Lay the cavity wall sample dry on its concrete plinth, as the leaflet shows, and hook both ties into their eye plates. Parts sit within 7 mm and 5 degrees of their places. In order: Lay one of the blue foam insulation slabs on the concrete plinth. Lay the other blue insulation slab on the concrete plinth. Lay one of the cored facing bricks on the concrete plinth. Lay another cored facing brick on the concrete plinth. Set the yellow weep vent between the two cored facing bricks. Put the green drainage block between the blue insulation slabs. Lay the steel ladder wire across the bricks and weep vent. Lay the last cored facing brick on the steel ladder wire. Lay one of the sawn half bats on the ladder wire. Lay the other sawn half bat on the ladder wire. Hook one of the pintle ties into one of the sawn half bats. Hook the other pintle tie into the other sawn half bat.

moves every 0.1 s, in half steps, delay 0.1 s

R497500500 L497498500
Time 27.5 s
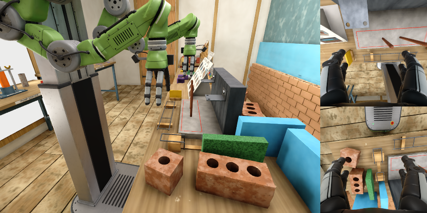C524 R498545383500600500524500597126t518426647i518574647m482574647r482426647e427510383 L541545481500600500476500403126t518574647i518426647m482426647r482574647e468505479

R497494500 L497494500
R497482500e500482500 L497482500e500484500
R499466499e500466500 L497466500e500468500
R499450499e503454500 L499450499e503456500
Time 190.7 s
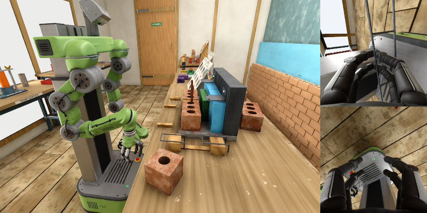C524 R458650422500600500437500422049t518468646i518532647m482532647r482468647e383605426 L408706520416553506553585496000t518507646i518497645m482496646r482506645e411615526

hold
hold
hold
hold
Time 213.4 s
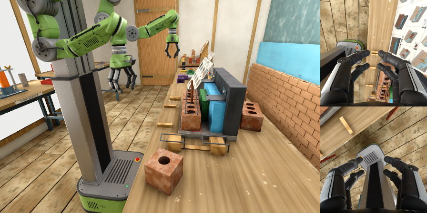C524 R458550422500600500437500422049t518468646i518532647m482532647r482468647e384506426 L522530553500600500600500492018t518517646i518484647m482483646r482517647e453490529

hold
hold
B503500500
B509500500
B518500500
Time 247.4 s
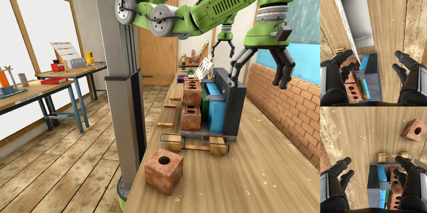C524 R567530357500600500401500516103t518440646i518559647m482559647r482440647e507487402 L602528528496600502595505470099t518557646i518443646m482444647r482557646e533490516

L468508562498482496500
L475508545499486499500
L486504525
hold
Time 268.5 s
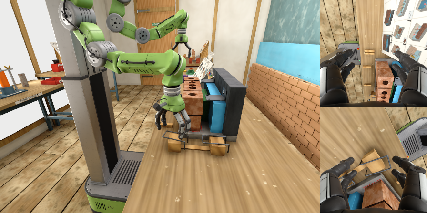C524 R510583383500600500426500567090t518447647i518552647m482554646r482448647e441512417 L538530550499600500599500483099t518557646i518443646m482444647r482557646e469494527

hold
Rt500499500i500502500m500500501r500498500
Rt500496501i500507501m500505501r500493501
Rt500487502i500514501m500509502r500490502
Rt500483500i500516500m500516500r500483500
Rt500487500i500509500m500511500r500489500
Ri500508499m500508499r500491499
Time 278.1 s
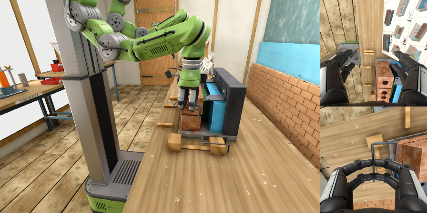C524 R526558381497600502534499594000t518492630i518507631m482508631r482493630e456506411 L538530550499600500599501483099t518557646i518443646m482444647r482557646e469494527

R548436528503490497500
R544446543504490496500
R537462561503490497500
R530472574503488497500
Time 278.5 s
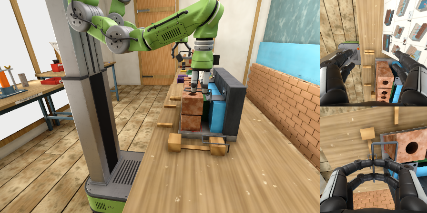C524 R536545388499600503527497596000t518492630i518507631m482508631r482492631e465499410 L538530550500600500599500483099t518557646i518443646m482444647r482557646e469494527

R522488580504488498500
R514500580504490498500
R507514566503492500500
R502526548503494500500
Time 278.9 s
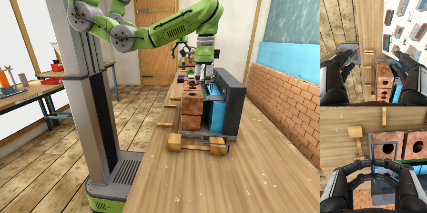C524 R541544405499600505520495598000t518492630i518507631m482508631r482492631e467499415 L538530550499600500599500483099t518557646i518443646m482444647r482557646e469494527

R500532527503496500500
R498530514
R497518503
R497506500
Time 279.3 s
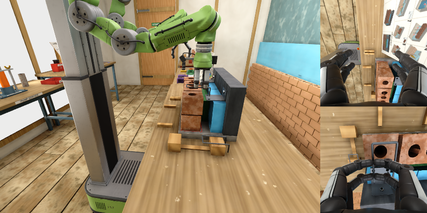C524 R541550410499600506517494598000t518492630i518507631m482508631r482492631e467502417 L538530550499600500599500483099t518557646i518443646m482444647r482557646e469494527

hold
hold
hold
R497502500504500498500
R497506500506500497500
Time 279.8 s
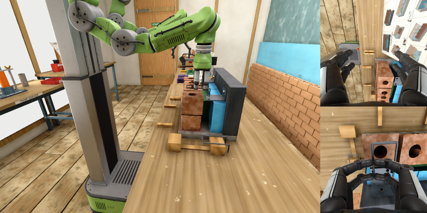C524 R541551410499600507517493598000t518492630i518507631m482508631r482492631e467502417 L538530550499600500599500483099t518557646i518443646m482444647r482557646e469494527

R499508499506500497500
R497506500504500498500
Ri500489493m500489493
hold
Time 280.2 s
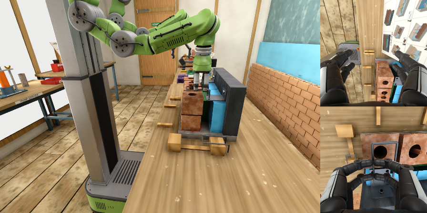C524 R541552410500600510517490598000t518492630i518507631m482508631r482492631e466503416 L538530550499600500599500483099t518557646i518443646m482444647r482557646e469494527

hold
hold
R499498499
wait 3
R497502500501502499500
R499506499
R499508499501500499500
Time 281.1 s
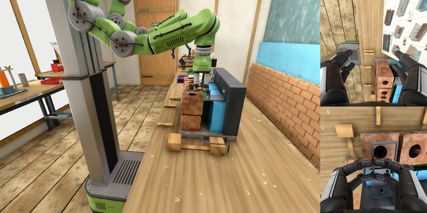C524 R542552410501599510518490598000t518492630i518507631m482508631r482492631e466503416 L538530550499600500599500483099t518557646i518443646m482444647r482557646e469494527

R497508500
R497510500501500501500
R497512500502500504500
R499514499502500507500
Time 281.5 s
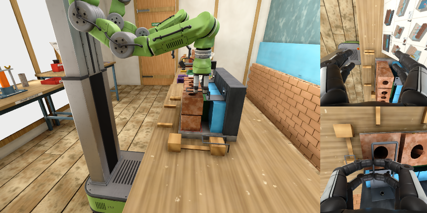C524 R541554410501599511518489598000t518492630i518507631m482508631r482492631e466504416 L538530550499600500599500483099t518557646i518443646m482444647r482557646e469494527

R499514499502500507500
R499512499500500506500
R500508500500500506500
R497504500500500503500
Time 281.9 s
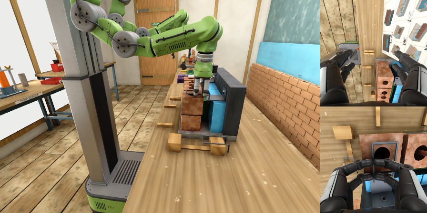C524 R542558410495599512518489598000t518492630i518507631m482508631r482492631e469503416 L538530550499600500599500483099t518557646i518443646m482444647r482557646e469494527

hold
hold
Rt500504498i500489492
hold
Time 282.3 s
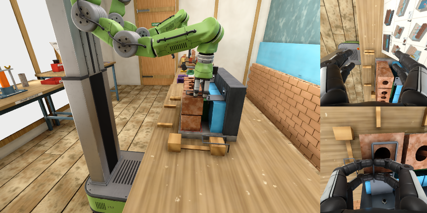C524 R541558410495599512518489598000t518492630i518507631m482508631r482492631e469503416 L538530550500600500599500483099t518557646i518443646m482444647r482557646e469494527

hold
Rt500502499i500494496m500494497r500506497
Rt500500499i500499500m500499500r500501500
Rt500499500i500501500m500501500r500499500
Rt500498500i500502500m500502500r500498500
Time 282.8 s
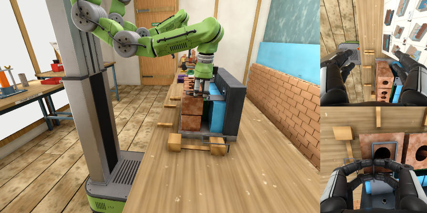C524 R541558410495599512518489598000t518491630i518507631m482508631r482492631e469503416 L538530550499600500599500483099t518557646i518443646m482444647r482557646e469494527

Rt500497500i500503500m500503500r500497500
Rt500495500i500507500m500506500r500494500
Rt500495500i500507500m500506500r500494500
hold
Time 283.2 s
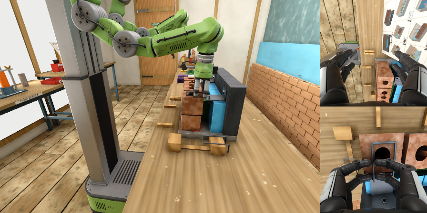C524 R541558410495599512518489598008t518487630i518511631m482512631r482488631e469503416 L538530550499600500599500483099t518557646i518443646m482444647r482557646e469494527

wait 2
Rr500499500
hold
R497494500
R497482500
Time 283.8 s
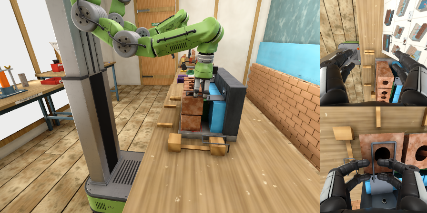C524 R541558410495599512518489598015t518485630i518515631m482515631r482485631e469503416 L538530550499600500599500483099t518557646i518443646m482444647r482557646e469494527

R499470499
R499462501
R497460500
R497462500
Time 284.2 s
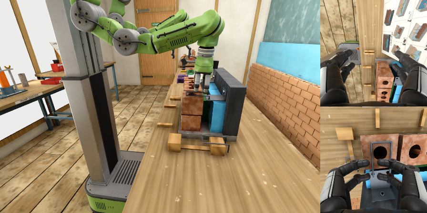C524 R541552410495599512518489598015t518485630i518515631m482515631r482485631e469502416 L538530550499600500599500483099t518557646i518443646m482444647r482557646e469494527

R499470499e507478498 Le503502500
hold
hold
R497500500
